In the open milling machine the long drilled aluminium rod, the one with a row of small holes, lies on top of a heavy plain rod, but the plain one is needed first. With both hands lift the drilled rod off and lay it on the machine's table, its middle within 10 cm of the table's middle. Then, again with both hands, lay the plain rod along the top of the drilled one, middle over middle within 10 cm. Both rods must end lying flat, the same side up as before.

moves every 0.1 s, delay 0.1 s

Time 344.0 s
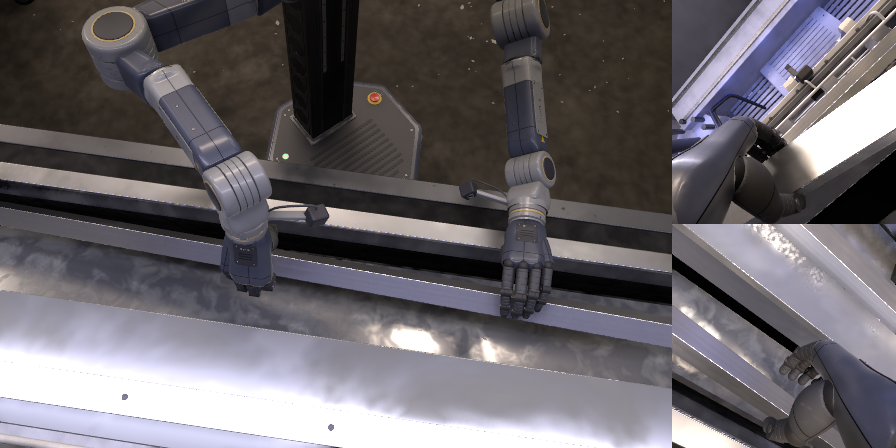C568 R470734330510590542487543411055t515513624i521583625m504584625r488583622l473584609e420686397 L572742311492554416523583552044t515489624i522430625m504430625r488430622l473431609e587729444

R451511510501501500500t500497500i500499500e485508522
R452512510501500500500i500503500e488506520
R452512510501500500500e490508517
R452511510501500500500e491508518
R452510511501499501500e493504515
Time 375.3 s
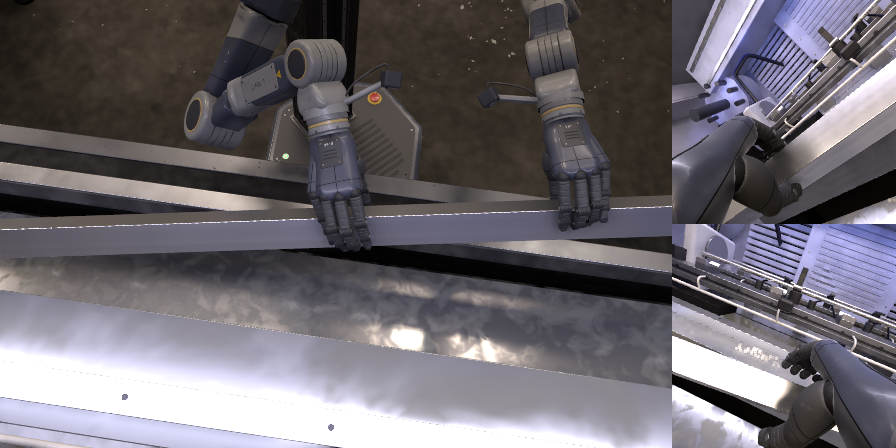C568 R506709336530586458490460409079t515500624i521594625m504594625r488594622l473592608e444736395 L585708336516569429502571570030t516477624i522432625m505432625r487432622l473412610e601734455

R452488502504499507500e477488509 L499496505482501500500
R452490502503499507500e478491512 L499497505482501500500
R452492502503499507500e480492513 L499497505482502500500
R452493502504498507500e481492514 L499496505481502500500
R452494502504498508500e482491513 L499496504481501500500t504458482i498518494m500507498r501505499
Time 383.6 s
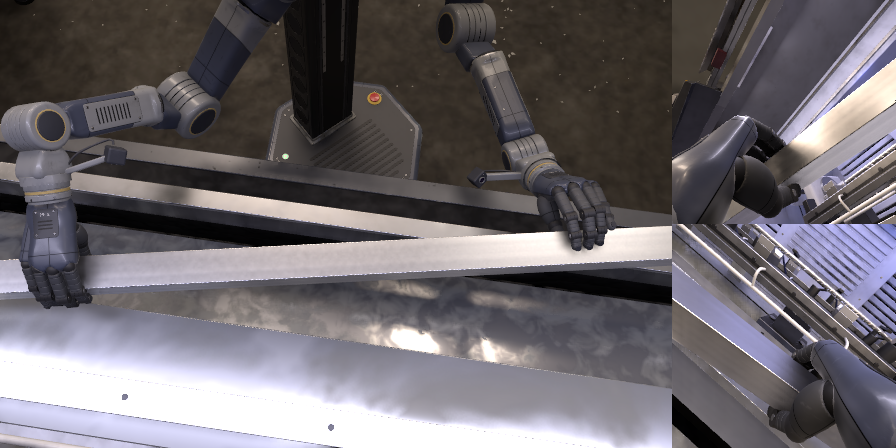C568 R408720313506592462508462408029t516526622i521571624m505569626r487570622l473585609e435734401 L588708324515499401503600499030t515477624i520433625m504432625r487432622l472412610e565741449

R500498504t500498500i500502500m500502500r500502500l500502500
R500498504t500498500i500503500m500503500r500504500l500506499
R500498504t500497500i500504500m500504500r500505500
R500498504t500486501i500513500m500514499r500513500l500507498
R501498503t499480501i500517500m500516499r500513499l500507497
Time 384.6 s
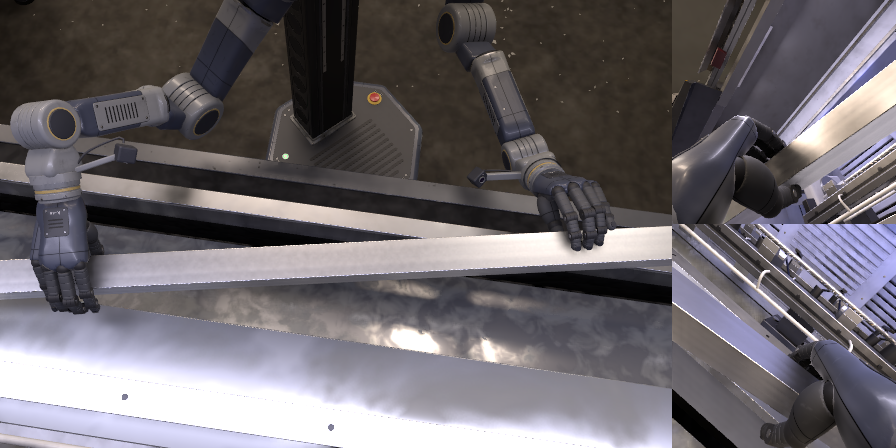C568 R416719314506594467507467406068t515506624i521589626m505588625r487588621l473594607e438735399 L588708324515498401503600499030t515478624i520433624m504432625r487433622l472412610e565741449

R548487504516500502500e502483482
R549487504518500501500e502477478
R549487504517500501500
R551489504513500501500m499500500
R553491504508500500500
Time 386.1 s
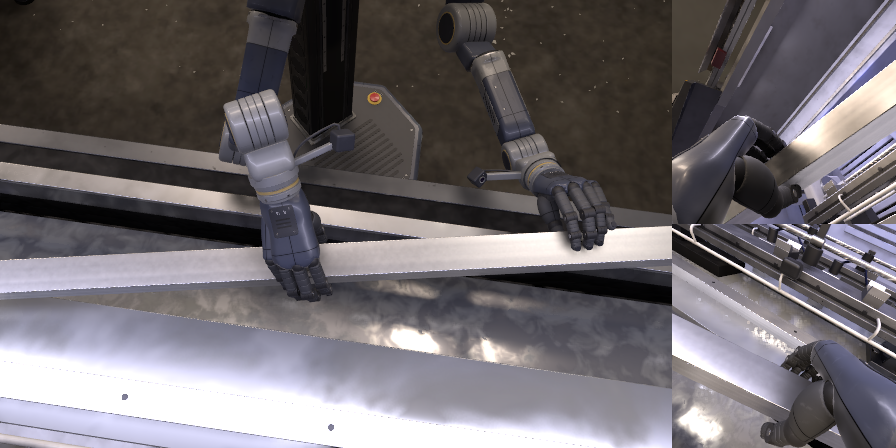C568 R502711319536593489503487401067t515506625i521588626m504588625r487588621l473590609e467737384 L588708324515498401503600499030t515478624i521433625m504432625r487433622l472412610e565741449

R548498505496502490500t500504500i500497500m500495500l500496500
R542498506497501493500m500495500r500495500l500501500
R528498505t500504500i500497500m500495500r500495500 L500494503
R515498504t500504500i500497500m500495500r500495500
Ri500497500m500495500r500495500
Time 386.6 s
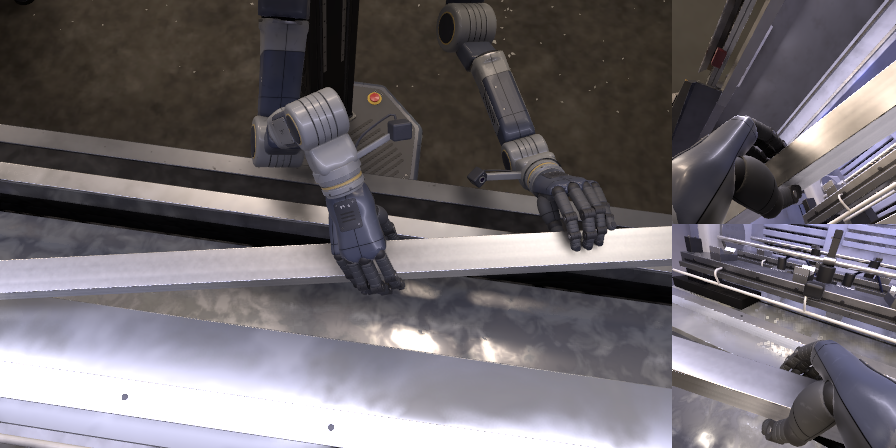C568 R524710320548586483499481402058t515510625i521585626m504581625r487581621l473592608e476739385 L588708324515499401503600499030t515478624i521434624m504433625r487433622l472412610e564741450

Rt500504500i500496500m500495500r500495500l500501500
R500500503t500504500i500496500m500495500r500495500
Ri500496500m500495500r500495500
Rt500499500i500495500m501500500r501500500l500501500
Ri500494500m500501500r500501500
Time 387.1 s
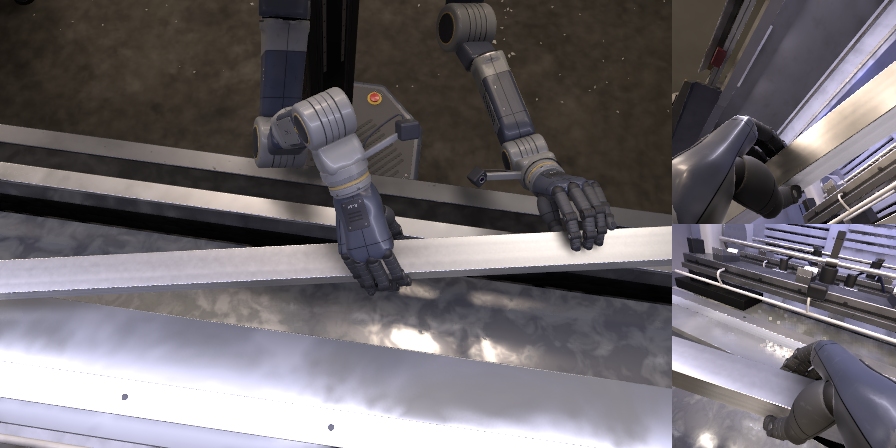C568 R525710320548586483499481402049t515514625i521579626m504576626r487576622l473593608e476739385 L588708324515499401503600499030t515479624i521434624m504433625r487433622l472412610e565741449

Ri500494500
Rt500508499i500495499m500497499r500499500l500499500
Rt502525495i500488497m500492498r500497500l500498501
Rt503539489i499480495m501488497r500495499l500497501
R500499504500501499500t504542487i499477494m500488497r500494499l499496501
Rt504542486i499476493m500486496l499498501
R499498503i500475493l499495501
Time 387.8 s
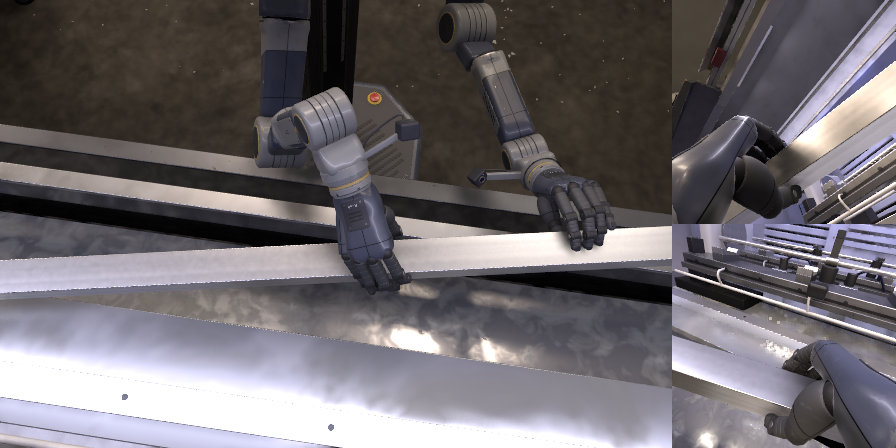C568 R525711320548586483498482402045t515516624i521576625m504576625r487576622l473591608e476740385 L588708324515499401503600499030t515479624i521434624m504433625r487433622l472412610e564741450

Rr501494499
R499498503l500496501 L500495503
R499496503 L500496503t503466489i500511497m500504499r500504499
R499495503 L500497503t501488498i500504499m500501500r500501500
R500494503e497498498 L500498502t500501500i500499500m500499500r500499500
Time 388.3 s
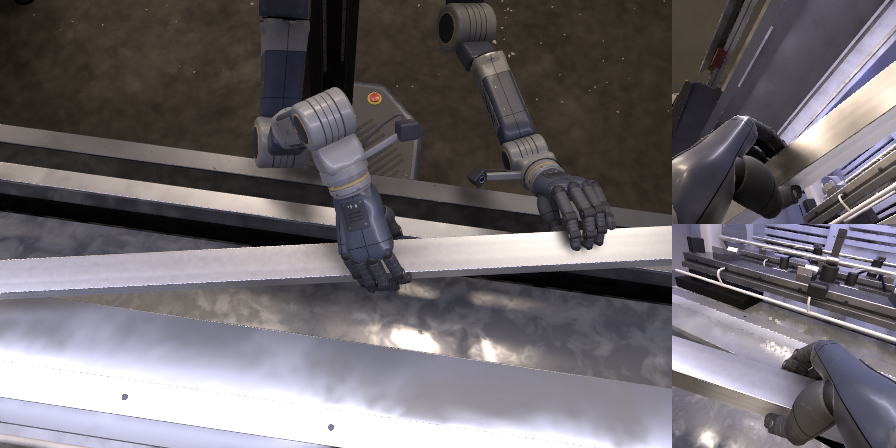C568 R525710320548586484499483402044t515516624i521575625m503576625r488576622l473589609e476739385 L588708325515498401503600498031t515479624i521434625m504433625r487433622l472412610e564741450

L500499502t500502500i500498500m500498500r500498500l500498499
R499492503 L500501502t500501499i500495500m500496500r500496500l500496499
Lt500499499i500495500m500495500r500495500
Lt501505499i500487501m500488500r500487500l499489496
Lt501513500i500481501m500481501r500481500l499486494
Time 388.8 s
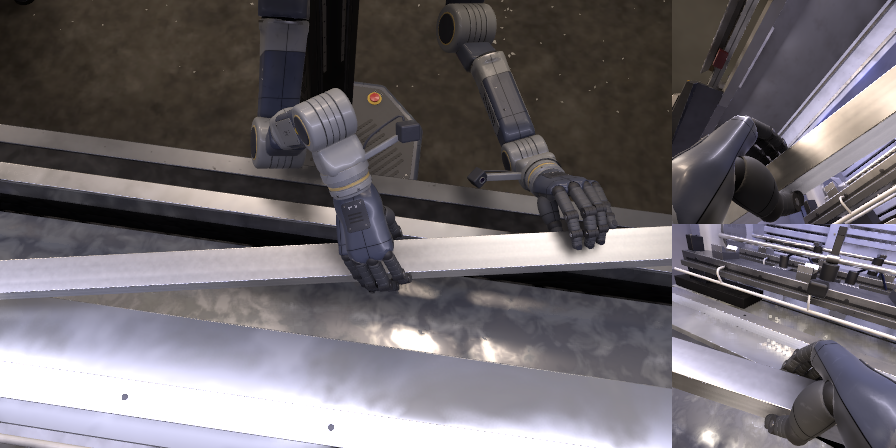C568 R525711320548586484498483401044t514515624i521575625m503575625r488576622l473588609e475739385 L588707324515497401503600498044t515486624i521427625m504427625r487427622l472409609e565741449

Lt501513500i500485501m500485501l500489495
R499491501 L500501505t500506500i500491500r500491499l500493496
R499492498 L500500508l500499499
R499492491499501500500 L499499513t500498501l500501501
R500492483499502500500 L499498519l500501501
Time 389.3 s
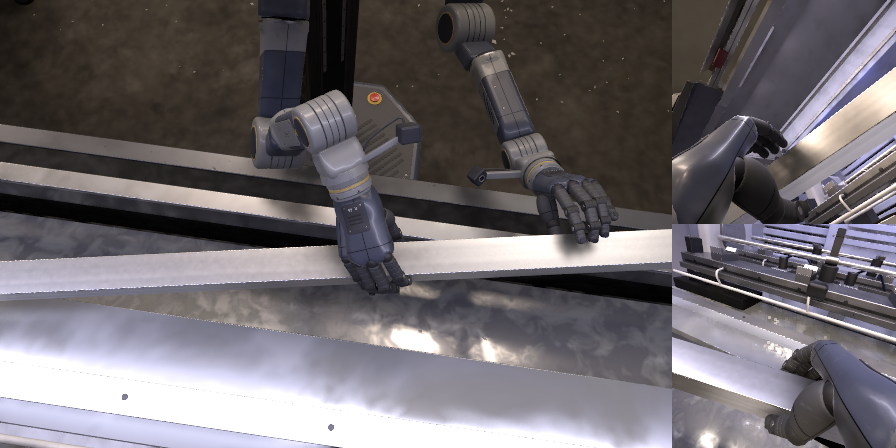C568 R525710317548586484498483402044t514515624i521574625m503575625r488575622l473588609e476738384 L588708327515498401503600498070t515497624i521412626m503412626r487411621l472400605e564743451

R500493472498503500500i499477494l500498501 L499498525t500499500l500502501
R500493464498504500500 L498497529l500504502
R499492460499505500500 L498496530l500505502
R498492458499505499500l500499500 L498495530l500505502
R498492458498505499500 L497494530l500505502
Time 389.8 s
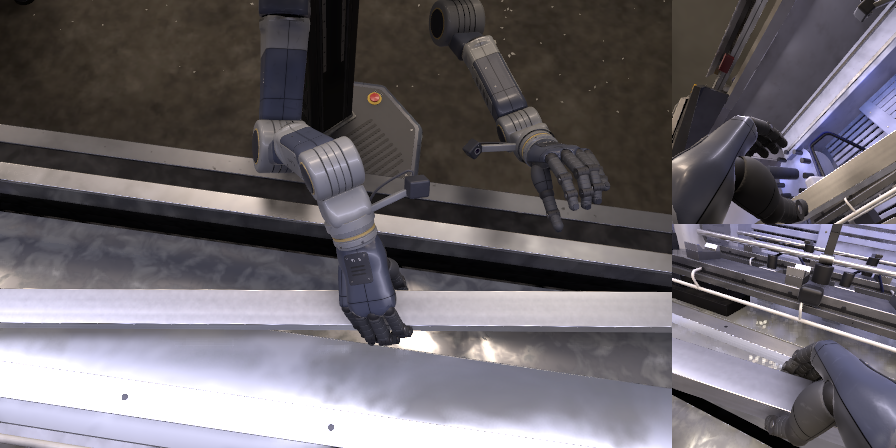C568 R525711296547586482491484402044t513515624i520574625m503574625r488575622l473588609e478730378 L586707341515498401503600499069t515496624i521411626m503412626r487411621l472406607e563753463

R498492458498505500500 L497493530
R497492458498505500500t506543485r500495499l500499500 L497491530
R497494458497505500500 L497490529
R497496459497504500500 L496491525
R496497461498504500500l500498500 L497493520
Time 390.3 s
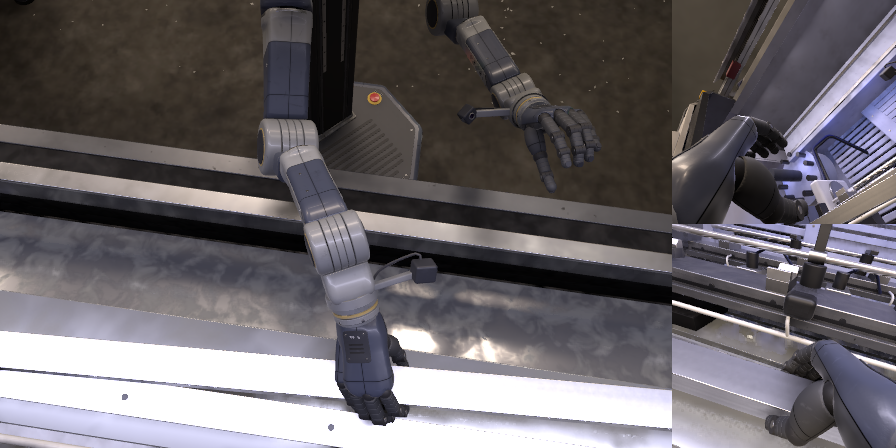C568 R523713270545587478484484403044t513515624i520574626m503574625r488575622l473587609e482715371 L584703355515498401503600499069t515496624i521411626m503412626r487411621l472409609e562759475

R497498473498504500500 L498495514
R499498486 L499496509
R501498496497501501500
R501497500m501488496l500498500
R502498502
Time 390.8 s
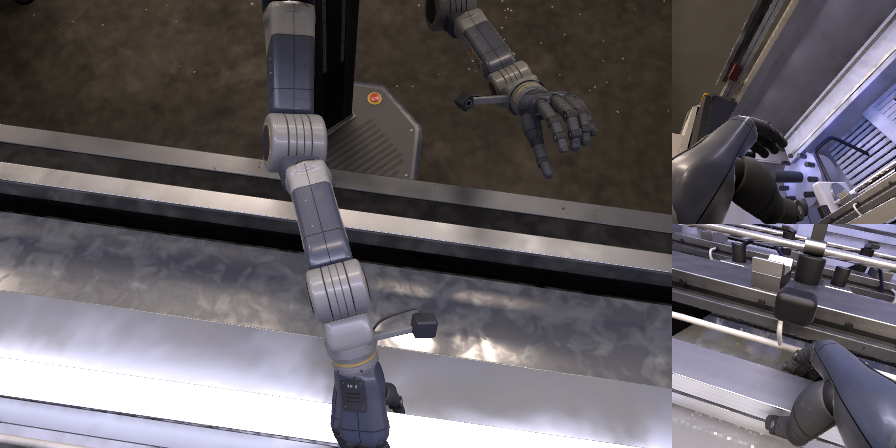C568 R522718260543587476481483403044t513515624i520574626m503574625r487575622l473585609e485709369 L583702358515498401503600498069t515496624i521411626m503412626r487411621l472409609e562760477

R501499503498501501500
R501500503
R500499503
R500497504499500500500l500499500
R500497504
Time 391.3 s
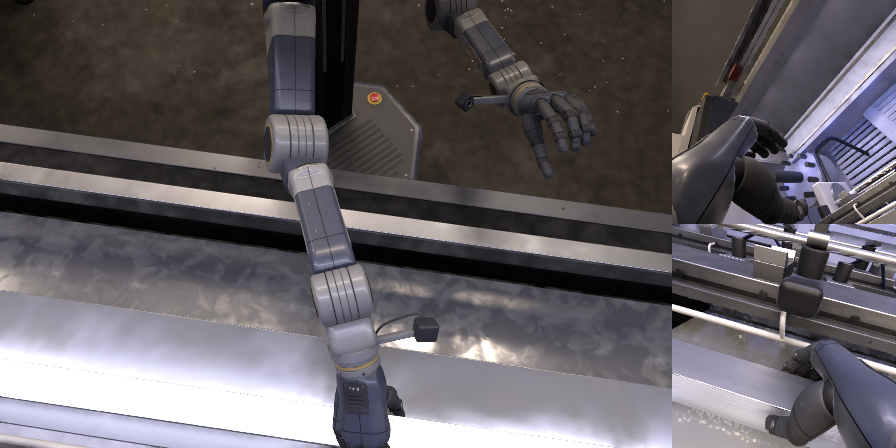C568 R522721260542587475481482403044t513515624i520574626m503575625r487575622l473583609e485710369 L583702358515498401503600498069t515496624i521411626m503412626r487411621l472409609e562760477

R500497504
hold
hold
hold
hold
L501499503
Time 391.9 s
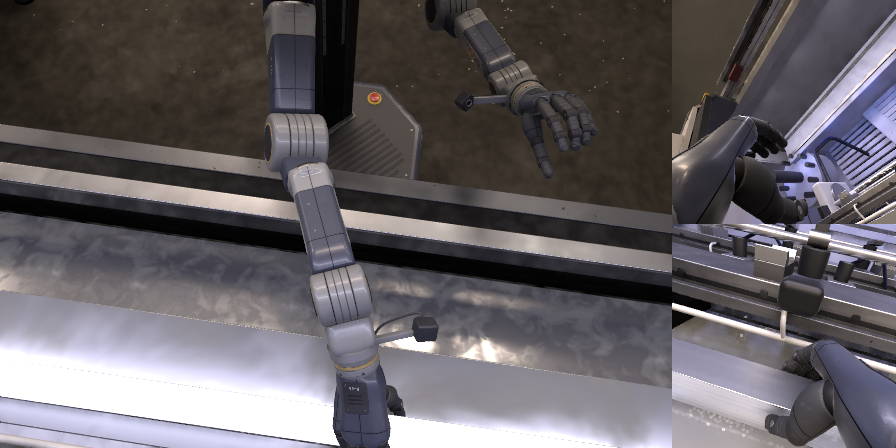C568 R522722260542587476481482403044t514515624i520575626m503575625r488575622l473583609e485710369 L584702358515498401503600498069t515496624i521411626m503412626r487411621l472409609e562760477

L501501503
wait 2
Rt503538489i500479494m501488497l500499500
Rt501518497i500490498m501495499r500498500
R500497503t500499500i500501500m500501500r500501500l500501500
Rt500498500i500502500m500502500r500502500l500502500
Rt500498500i500503500m500503500r500503500
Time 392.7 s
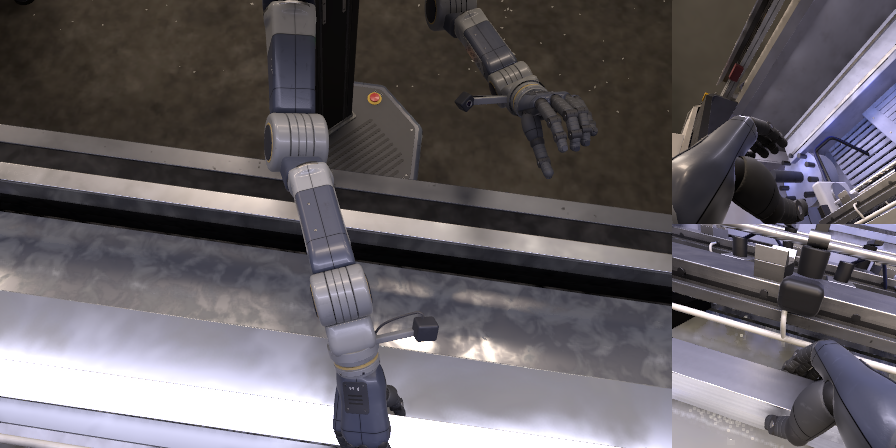C568 R522721260542587475481482403048t513513624i520576626m503576626r487576622l473583609e485710369 L584702358515498401503600498069t515496624i521411626m503412626r487411621l472409609e562760477

Rt501497500i500504500m500504500r500504500l500504500
R499502502t501493500i500508500m500509500r500509500l500505500
Rt501487499i500515499m500516499r500516500l500511497
Rt501490500i501512500m501511500r500511500l500509497
Rt501495500i501507500l499509496
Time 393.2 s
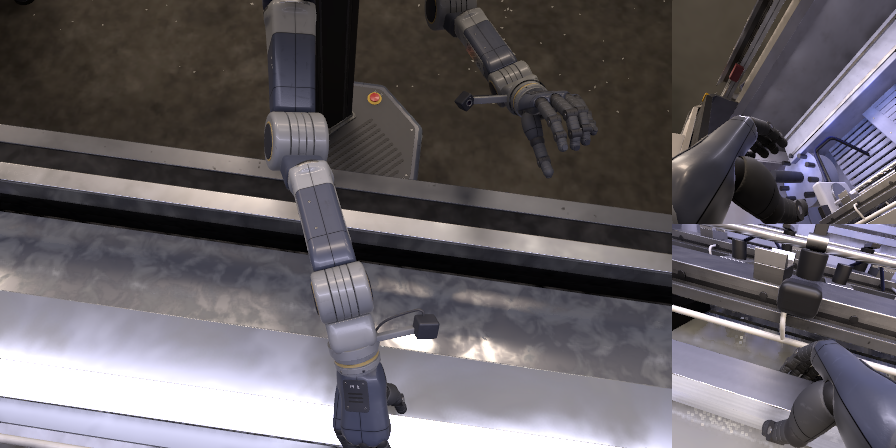C568 R522721260542587475481481404070t514504624i520589626m503589625r487590622l473593608e485710369 L584702358515498401503600498069t515496624i521411626m503412626r487411621l472409609e562760477

Rl499505498
Rt500501500i500499500l499501500
Rl500498501
R500500502l500496502
hold
